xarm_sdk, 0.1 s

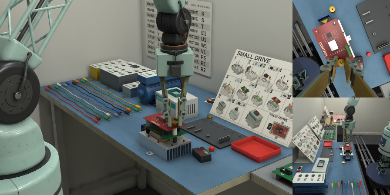R 642 137 141, 0 0 -100, 84 -54 0, 22. Base. Camera -235 -977 734, 53 78 -34, 82 -57 -3
arm.set_servo_cartesian([642.2, 137.4, 140.9, 179.9, 0.0, 57.3])
arm.set_gripper_position(106)
base.move(0.0, 0.0, 0.0)

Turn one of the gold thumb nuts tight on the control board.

arm.set_servo_cartesian([642.1, 137.3, 141.1, 179.9, 0.0, 36.8])
arm.set_gripper_position(60)
